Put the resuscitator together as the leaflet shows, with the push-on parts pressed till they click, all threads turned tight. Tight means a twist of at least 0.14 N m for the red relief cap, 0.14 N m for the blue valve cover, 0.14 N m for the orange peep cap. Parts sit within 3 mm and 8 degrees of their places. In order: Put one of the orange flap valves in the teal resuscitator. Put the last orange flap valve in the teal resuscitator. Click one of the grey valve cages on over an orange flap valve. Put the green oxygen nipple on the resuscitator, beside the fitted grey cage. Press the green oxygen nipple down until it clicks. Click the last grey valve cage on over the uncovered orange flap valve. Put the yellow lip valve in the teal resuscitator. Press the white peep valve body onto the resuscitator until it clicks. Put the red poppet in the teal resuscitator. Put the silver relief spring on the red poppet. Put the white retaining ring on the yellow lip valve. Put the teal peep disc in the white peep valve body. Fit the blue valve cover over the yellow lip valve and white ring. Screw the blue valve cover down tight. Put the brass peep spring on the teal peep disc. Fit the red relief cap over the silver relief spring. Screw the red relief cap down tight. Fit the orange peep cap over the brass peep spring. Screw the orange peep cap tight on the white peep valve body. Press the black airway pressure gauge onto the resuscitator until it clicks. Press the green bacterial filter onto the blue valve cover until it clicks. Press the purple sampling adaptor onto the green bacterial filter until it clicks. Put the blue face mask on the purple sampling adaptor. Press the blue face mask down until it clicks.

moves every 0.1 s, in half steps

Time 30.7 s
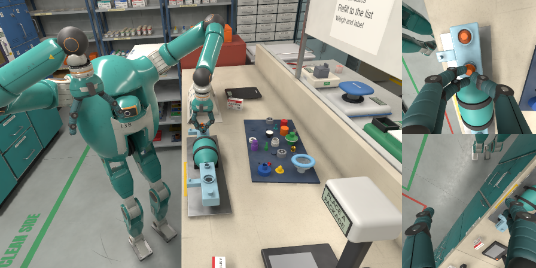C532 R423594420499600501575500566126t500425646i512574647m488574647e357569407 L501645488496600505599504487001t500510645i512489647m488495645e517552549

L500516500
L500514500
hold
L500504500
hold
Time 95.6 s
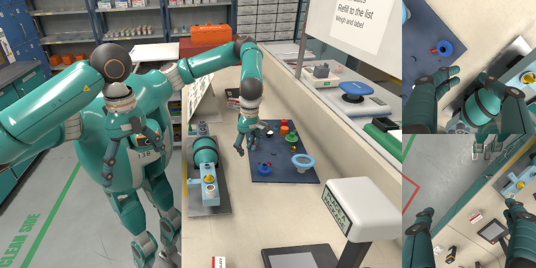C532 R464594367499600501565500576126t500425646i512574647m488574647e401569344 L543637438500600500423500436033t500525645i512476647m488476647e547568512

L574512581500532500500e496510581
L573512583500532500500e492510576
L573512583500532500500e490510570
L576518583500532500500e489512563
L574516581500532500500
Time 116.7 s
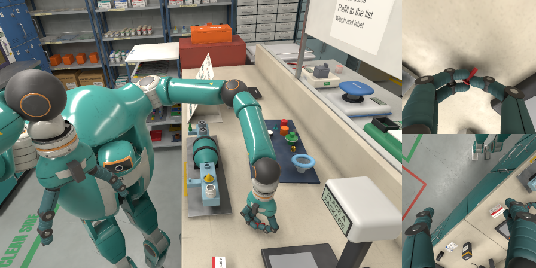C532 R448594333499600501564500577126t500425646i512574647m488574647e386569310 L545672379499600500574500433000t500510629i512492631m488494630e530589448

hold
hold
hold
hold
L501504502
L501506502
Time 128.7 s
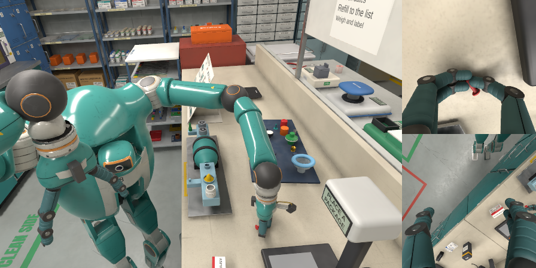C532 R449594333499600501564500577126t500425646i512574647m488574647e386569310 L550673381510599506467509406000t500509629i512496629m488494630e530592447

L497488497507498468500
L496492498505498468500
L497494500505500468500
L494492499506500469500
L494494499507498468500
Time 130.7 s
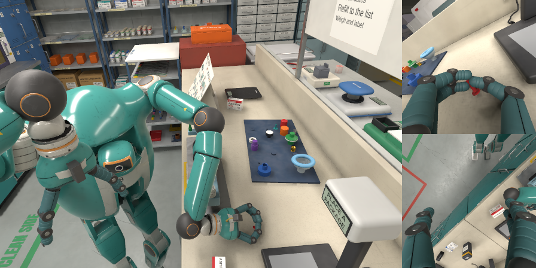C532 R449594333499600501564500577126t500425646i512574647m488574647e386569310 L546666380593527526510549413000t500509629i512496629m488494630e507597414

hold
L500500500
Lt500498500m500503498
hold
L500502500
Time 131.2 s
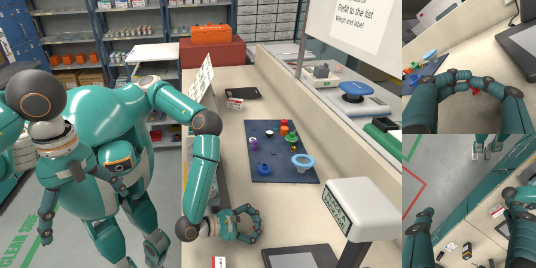C532 R449594333499600501564500577126t500425646i512574647m488574647e386569310 L545666380593524526511550414000t500509629i512496629m488494630e506598414

L502506499
L502508499
L500506500
L500506500
L500508500
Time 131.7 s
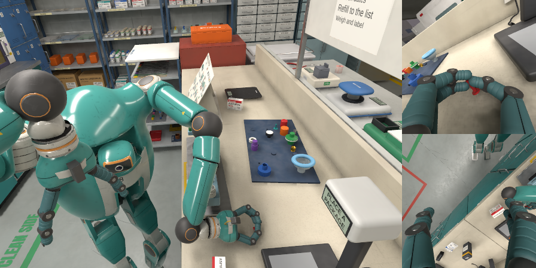C532 R449594333499600501564500577126t500425646i512574647m488574647e386569310 L545667380593524526511550414000t500508629i512496629m488493630e506599413

L500500500
hold
hold
L500498500
hold
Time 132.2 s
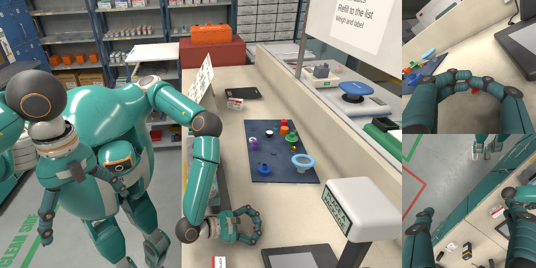C532 R449594333499600501564500577126t500425646i512574647m488574647e386569310 L545667380593525526511550414000t500508629i512496629m488493630e506599413

hold
hold
L500500500498498501500t500499500m500501500
Lt500501500i500499500m500499500
Lt500502500i500498500m500498500
Lt500504500i500496500m500496500
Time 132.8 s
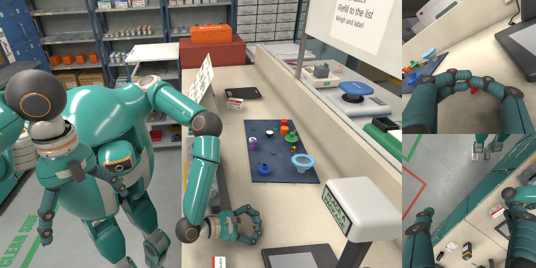C532 R449594333499600501564500577126t500425646i512574647m488574647e386569310 L545667380593525527512549414000t500509629i512496629m488492631e506599414

Lt500505500i500495500m500495500
Lt500506500i500491501m500493500
Li500492501m500495500
Li500494501
Li500497501
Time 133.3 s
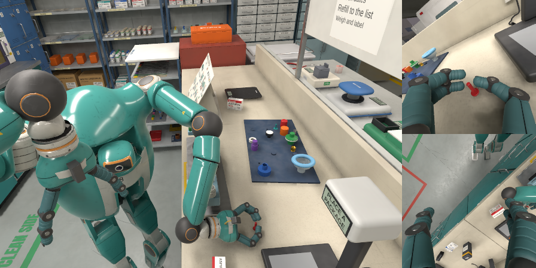C532 R449594333499600501564500577126t500425646i512574647m488574647e386569310 L545667380593525527512549414013t500516629i512486630m488485631e506599414

hold
hold
L490490498503502500500
L481482495
L476480493
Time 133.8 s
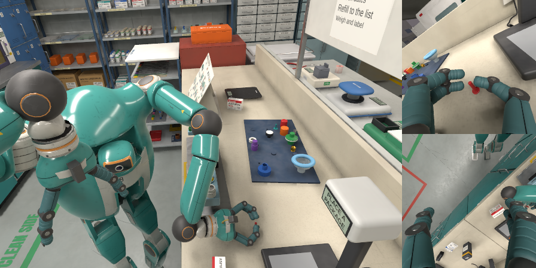C532 R449594333499600501564500577126t500425646i512574647m488574647e386569310 L543665380593525526511550414014t500516629i512485630m488485631e506597413

L478484495
L478486495
L481484495
L489472496e489472493
L496464498498500501500e491454495
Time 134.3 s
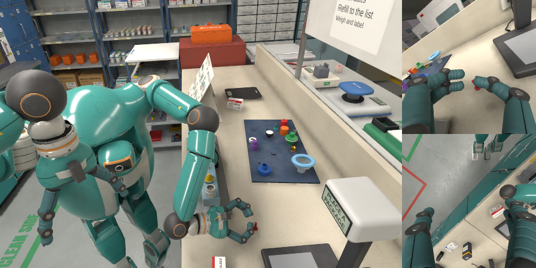C532 R449594333499600501564500577126t500425646i512574647m488574647e386569310 L538659378593525526511550414014t500516629i512485630m488485631e503593412

L503472500497502513500e508450509
L507492502497504528500
L508498501497504534500
L508500501495504535500
L506502501495504535500
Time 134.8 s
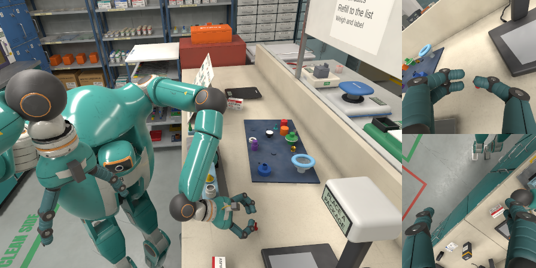C532 R449594333499600501564500577126t500425646i512574647m488574647e386569310 L540657378584549522495547412014t500516629i512485630m488485631e509582418

L506500501494504533500
L506502501494502533500
L507502499495502535500e536492548
L506502501495504535500
L508500501495504535500
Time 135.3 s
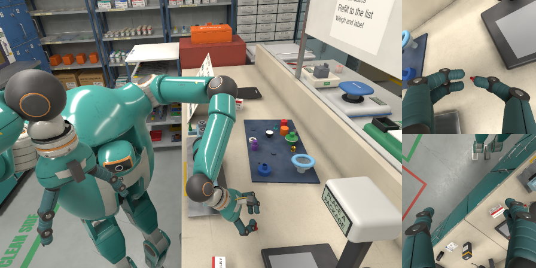C532 R449594333499600501564500577126t500425646i512574647m488574647e386569310 L540658378565574515478538410014t500516629i512485630m488485631e518578430

L506502501495502535500
L506502501495500535500
L506502501494500533500
L506502501492500535500
L506502501492498535500
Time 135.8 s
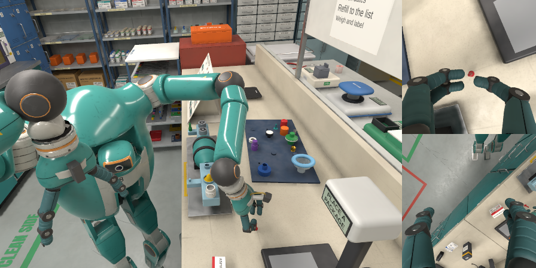C532 R449594333499600501564500577126t500425646i512574647m488574647e386569310 L541659378538592510468523408014t500516629i512485630m488485631e525578440

L506500501494498533500
L507502499495498535500
L507502499495498535500
L506502501495496535500
L504500502495496532500
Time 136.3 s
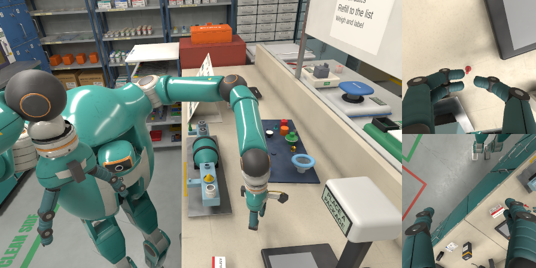C532 R449594333499600501564500577126t500425646i512574647m488574647e386569310 L542659378507600505465507406014t500516629i512485630m488485631e529583446

L503500500496498521500
hold
hold
hold
hold
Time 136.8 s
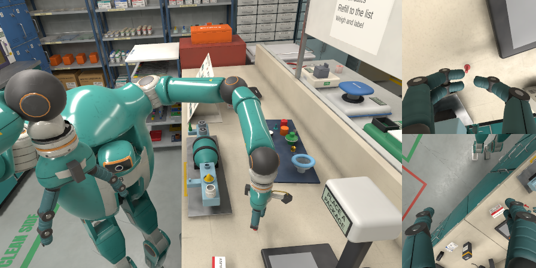C532 R448594333499600501564500577126t500425646i512574647m488574647e386569310 L542659378501600504465504406014t500516629i512485630m488485631e529585447

L501488502
L501474502496500501500
L500466500
L500468500496500501500
L500476500
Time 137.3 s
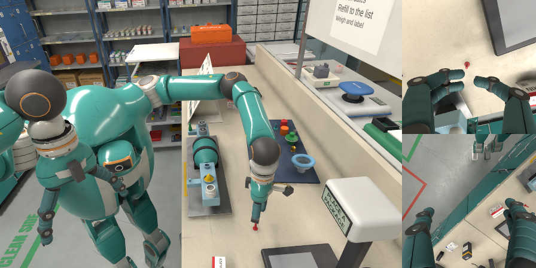C532 R448594333499600501564500577126t500425646i512574647m488574647e386569310 L542653378501600501465501406014t500516629i512485630m488485631e530582450

L500486500498500501500
L500494500
hold
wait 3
Lt500503502i500497502m500498502
Lt500515512i500485511m500486511
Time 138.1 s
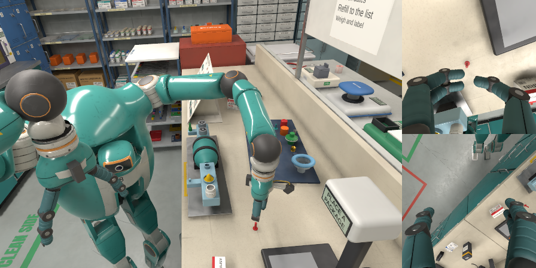C532 R449594333499600501564500577126t500425646i512574647m488574647e386569310 L543651378500600500465500406015t500517630i512484631m488484631e530581450

Lt500534518i500464518m500464518
Lt500548514i500453514m500452514
Lt500542504i500458504m500457504
Lt500527498i500474498m500474498
hold
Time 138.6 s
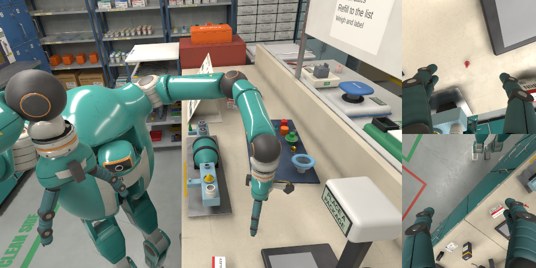C532 R449594333499600501564500577126t500425646i512574647m488574647e386569310 L542651378500600500465500406123t500571647i512431648m488430648e530582450

hold
hold
Lt500491500i500508500m500508500
Lt500488500i500512500m500512500
Lt500489499i500511499
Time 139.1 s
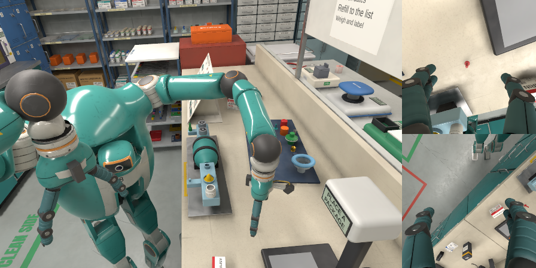C532 R449594333499600501564500577126t500425646i512574647m488574647e386569310 L542651378500600500465500406116t500567646i512434647m488434648e530582450

Lt500492499i500510499m500509499
Lt500493500i500511500m500510500
Lt500494500i500512500m500510499
Lt500494500i500513500m500511500
Lt500493500i500512500m500511500
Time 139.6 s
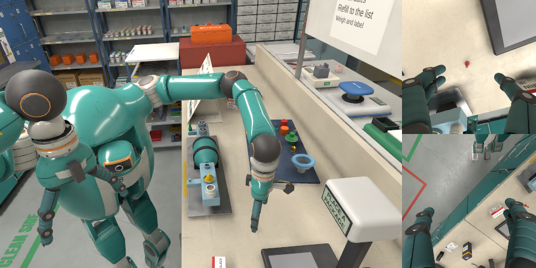C532 R449594333499600501564500577126t500425646i512574647m488574647e386569310 L542651378500600500465500406088t500556646i512452646m488449647e530582450

Lt500493500i500512500m500512500
Lt500492500i500512500m500512500
Lt500492500i500512500m500512500
Lt500491500i500512500m500512500
Lt500491500i500512500m500512500
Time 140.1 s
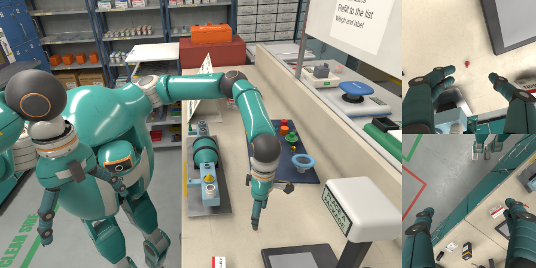C532 R449594333499600501564500577126t500425646i512574647m488574647e386569310 L542651378500600500465500406059t500544646i512469647m488467647e530582450

Lt500489500i500512500m500512500
Lt500488500i500510500m500513500
Lt500488500i500505500m500506500
Lt500488500i500504500m500506500
Lt500487500
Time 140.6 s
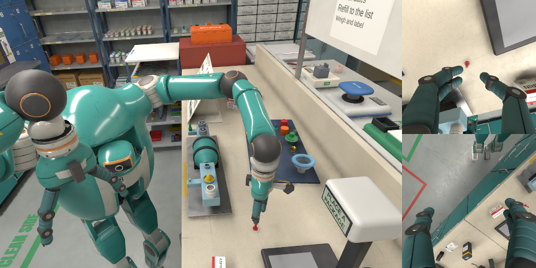C532 R449594333499600501564500577126t500425646i512574647m488574647e386569310 L542651378500600500465500406029t500527646i512482647m488481647e530582450

Lt500489497i500510497m500511497
Lt500497500i500501500m500501500
Lt500499500
Lt500500501m500496501
hold
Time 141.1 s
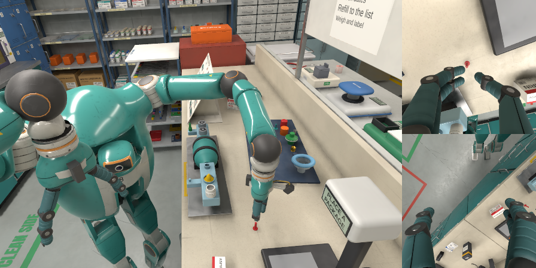C532 R449594333499600501564500577126t500425646i512574647m488574647e386569310 L542651378500600500465500406017t500519645i512485646m488484647e530582450

hold
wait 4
L495496507
L492492512
L493492511
L495494507
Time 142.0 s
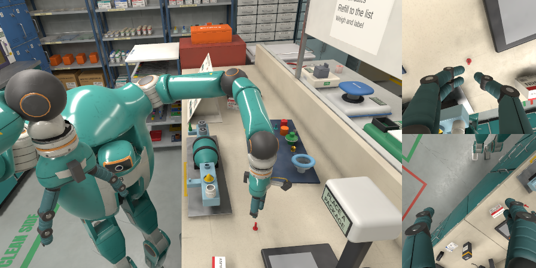C532 R449594333499600501564500577126t500425646i512574647m488574647e386569310 L541650380500600500465500406017t500518645i512484647m488483647e530580452

L497498503
hold
hold
L498512501
L495524504
L497536503
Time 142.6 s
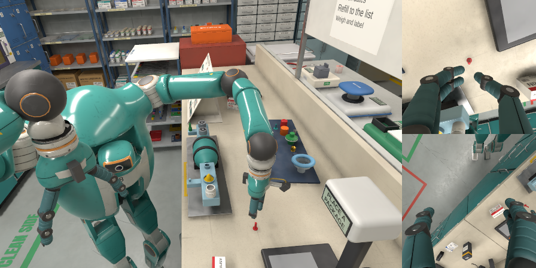C532 R449594333499600501564500577126t500425646i512574647m488574647e386569310 L540652380500600500465500406017t500518645i512484647m488483647e530581453

L500544503
L501550502
L500546500t500496500i500504500m500504500
L500540500t500495500i500505500m500505500
L500530500t500495500i500505500m500505500
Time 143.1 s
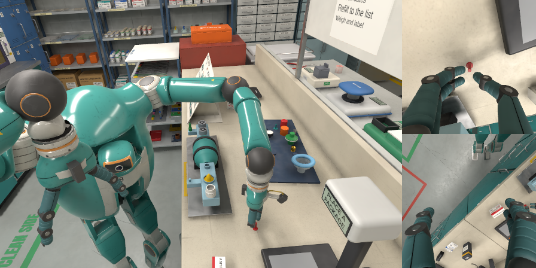C532 R449594333499600501564500577126t500425646i512574647m488574647e386569310 L541664381500600501465501406012t500515645i512486647m488486647e531587452

L498516501498500501500t500495500i500505500m500505500
Lt500495500i500505500m500505500
L500500500t500495500i500505500m500505500
Lt500495500i500505500m500505500
Lt500499499i500501499m500501499
